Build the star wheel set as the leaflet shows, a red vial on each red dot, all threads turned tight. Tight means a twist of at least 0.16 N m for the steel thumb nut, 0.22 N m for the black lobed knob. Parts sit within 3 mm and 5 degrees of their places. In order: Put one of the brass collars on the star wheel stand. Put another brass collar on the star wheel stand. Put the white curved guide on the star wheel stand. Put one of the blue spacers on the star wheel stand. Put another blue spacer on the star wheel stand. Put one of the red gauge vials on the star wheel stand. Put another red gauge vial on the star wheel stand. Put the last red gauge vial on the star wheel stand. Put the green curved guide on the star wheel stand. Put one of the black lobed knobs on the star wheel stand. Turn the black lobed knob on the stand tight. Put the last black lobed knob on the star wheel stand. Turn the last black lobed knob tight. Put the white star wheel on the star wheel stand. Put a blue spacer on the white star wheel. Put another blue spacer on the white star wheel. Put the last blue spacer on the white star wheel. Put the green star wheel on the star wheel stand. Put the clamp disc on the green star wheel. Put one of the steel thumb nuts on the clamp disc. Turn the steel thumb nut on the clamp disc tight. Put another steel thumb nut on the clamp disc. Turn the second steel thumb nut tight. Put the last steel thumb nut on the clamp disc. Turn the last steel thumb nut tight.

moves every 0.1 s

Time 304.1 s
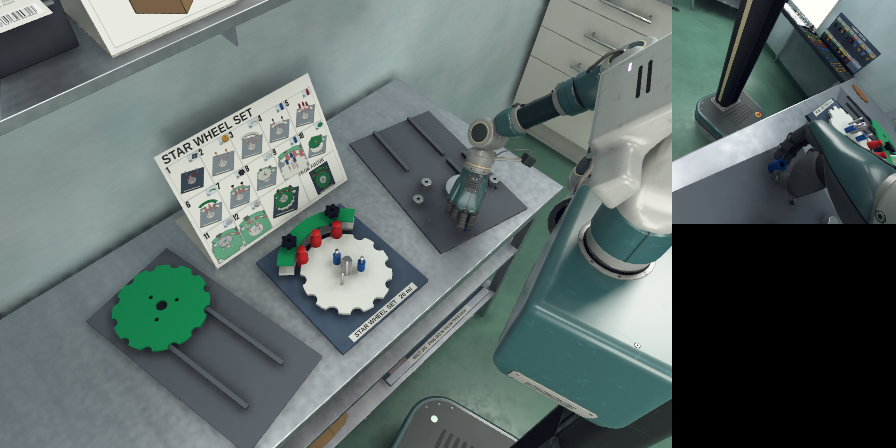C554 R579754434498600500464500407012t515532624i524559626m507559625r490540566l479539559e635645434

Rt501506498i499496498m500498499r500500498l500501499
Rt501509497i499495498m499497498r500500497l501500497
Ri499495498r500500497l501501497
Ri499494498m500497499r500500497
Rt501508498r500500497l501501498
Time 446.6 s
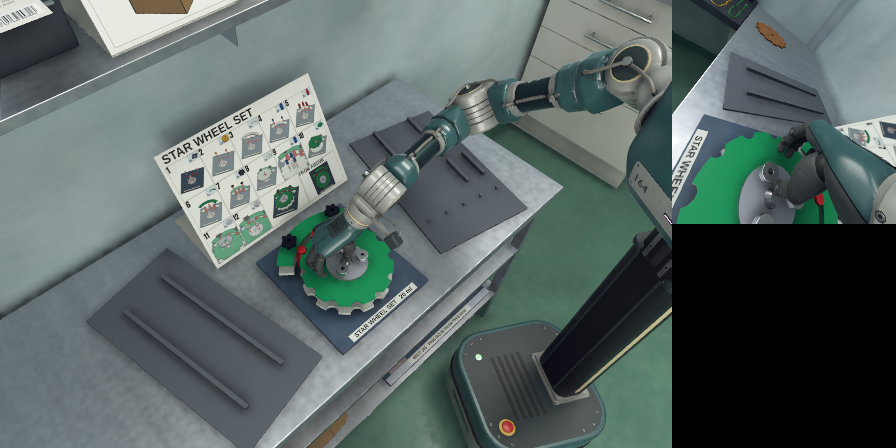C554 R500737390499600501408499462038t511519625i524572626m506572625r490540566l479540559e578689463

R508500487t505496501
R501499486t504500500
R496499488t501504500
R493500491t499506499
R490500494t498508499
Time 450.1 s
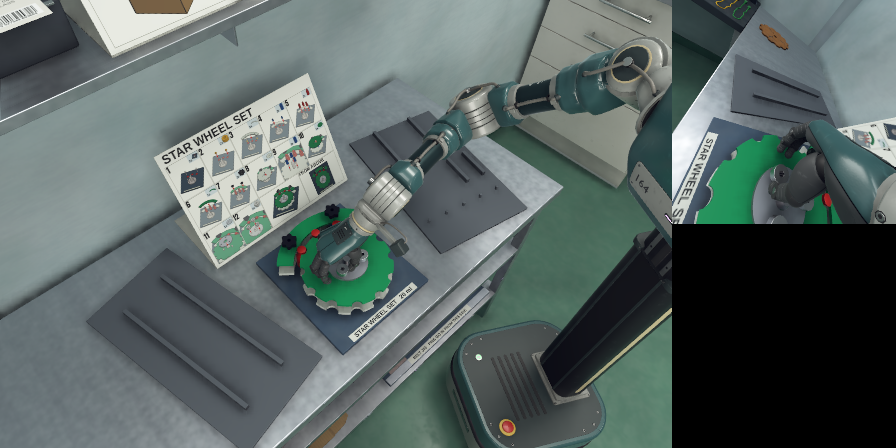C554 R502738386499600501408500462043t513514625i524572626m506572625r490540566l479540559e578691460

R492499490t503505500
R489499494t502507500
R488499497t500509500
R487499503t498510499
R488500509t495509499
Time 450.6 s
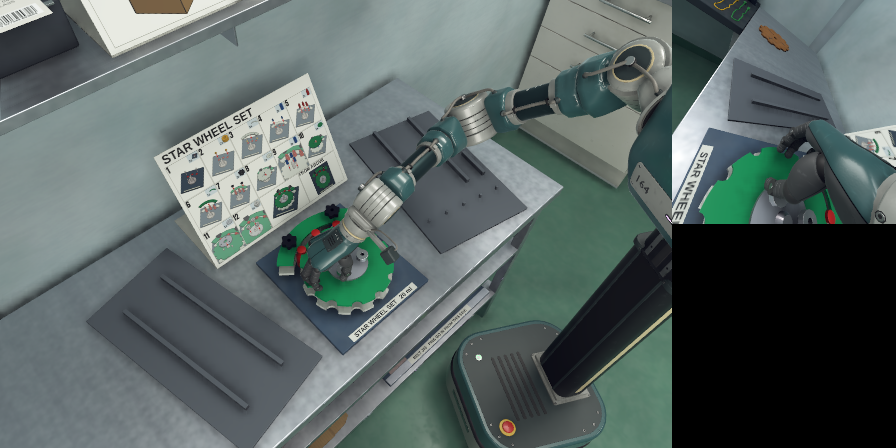C554 R497738382499600501408500462038t521519625i524572626m506572625r490540566l479540559e575691456

R493500514t493507499
R500500517t492503499
R508500514t492499500
R512500510t494495500
R515501505t496492501
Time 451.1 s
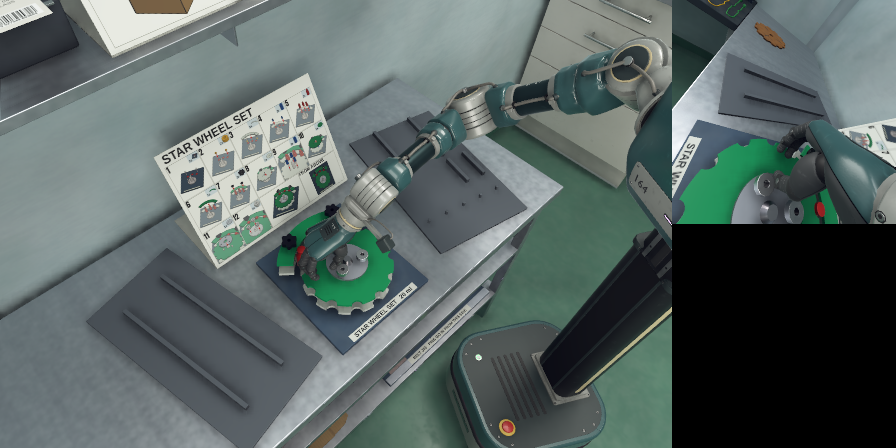C554 R496738389499600501408499462026t512531623i524572626m506572625r490540566l479540559e577690460

R515501502t499489501
R515501496t502489502
R513501491t505490502
R508500487t507494501
R502500487t507498501
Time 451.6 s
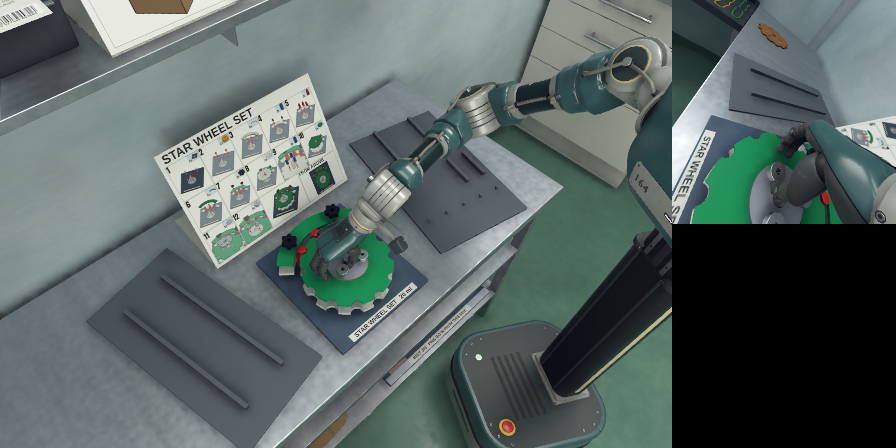C554 R502738387499600501408499462041t512516625i524572626m506572625r490540566l479540559e579691461

R496500488t505502500
R493500491t503505500
R490499494t501507499
R489499497t499509499
R492499499t498510499
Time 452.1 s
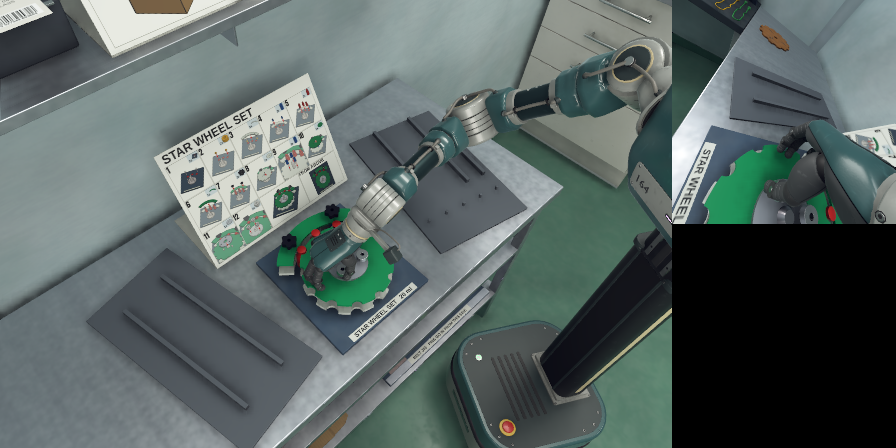C554 R498738382499600501408500462042t520515625i524572626m506572625r490540566l479540559e576691456

Rt495510499
Rt494507499
Rt494505499
Rt494502500
Rt494500500
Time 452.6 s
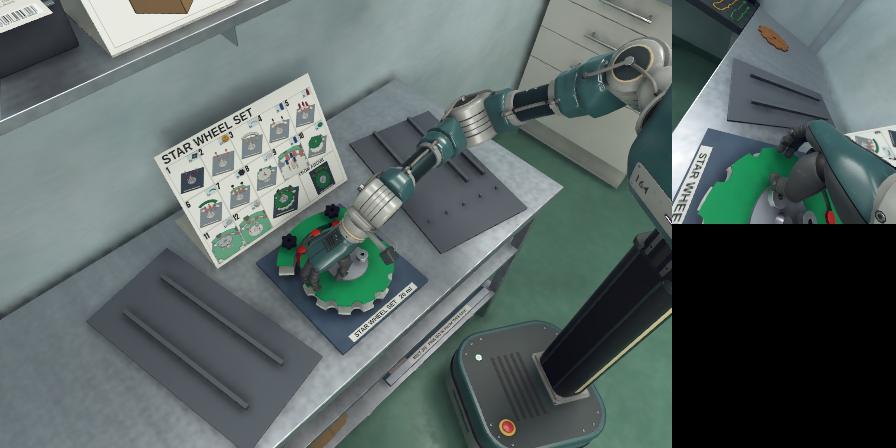C554 R497738382499600501408499462031t517526624i524572626m506572625r490540566l479540559e575691455

Rt494498500
Rt495497500
Rt495496500
R500500502t495495500
R496500506t494494500
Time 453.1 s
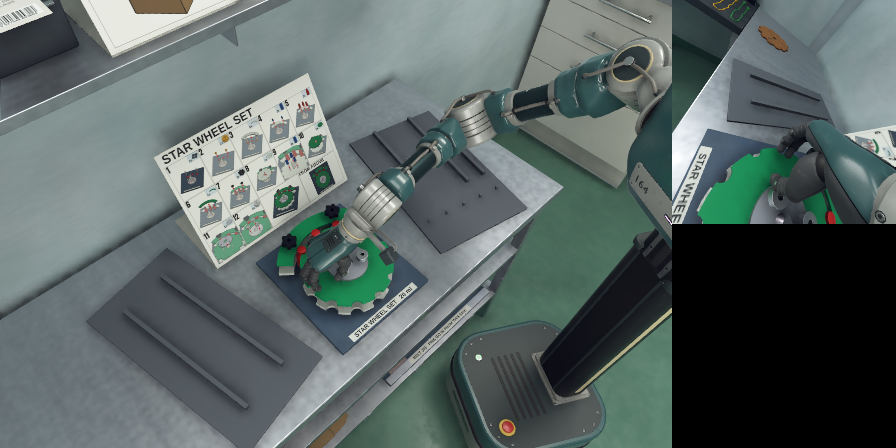C554 R497738382499600501408499462032t516526624i524572626m506572625r490540566l479540559e575691455

R493500510t494494500
R495500515t494494500
R501501517t494493501
R508501514t496492501
R513500510t498491501
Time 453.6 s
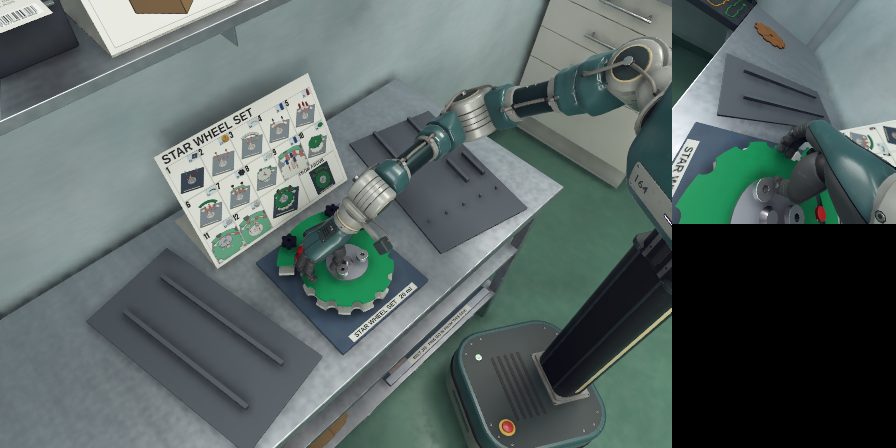C554 R495738388499600501408499462033t510524624i524572626m506572625r490540566l479540559e576690459

R515500504t501492501
R514499501t503495501
Rt504498500
R504500499t505499500
R503500499t505498500
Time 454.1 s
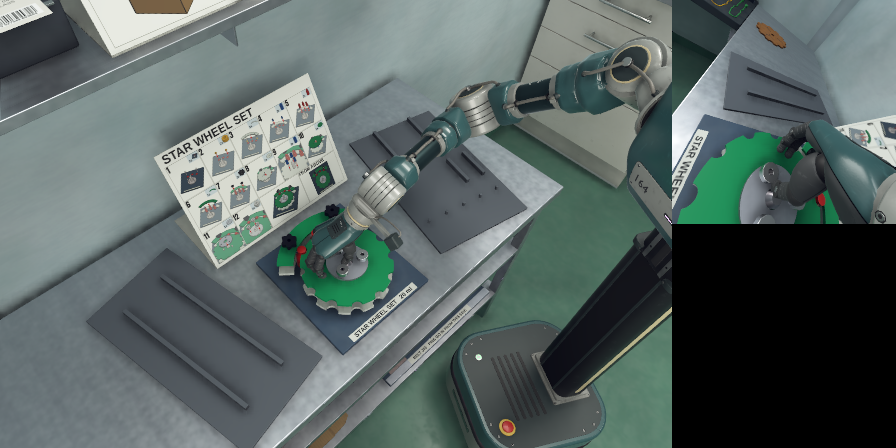C554 R499738390499600501408499462038t511519624i524572626m506572625r490540566l479540559e579690462

Rt506499501
R503500498t506499501
R506501495t507499501e499498501
R509501491t507500500
R508501487t508500500
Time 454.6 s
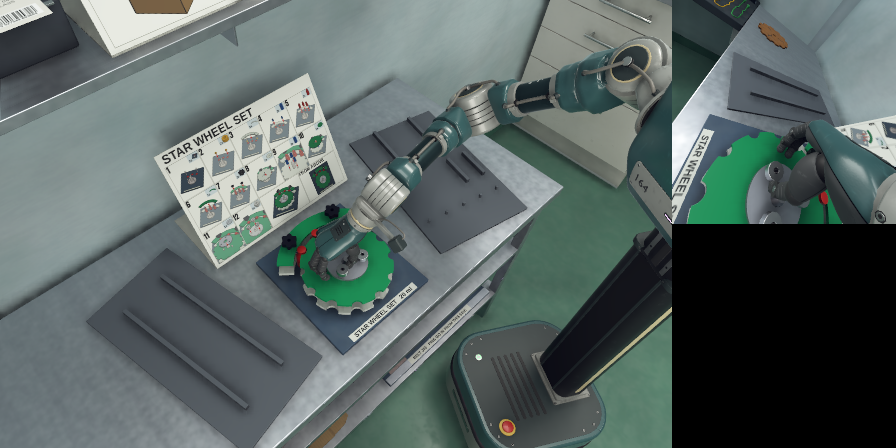C554 R501738388499600501408500462041t515516625i524572626m506572625r490540566l479540559e579690462

R503500486
R496500487t503505500
R492500491
R490500494t498505499
R489499497t497505499
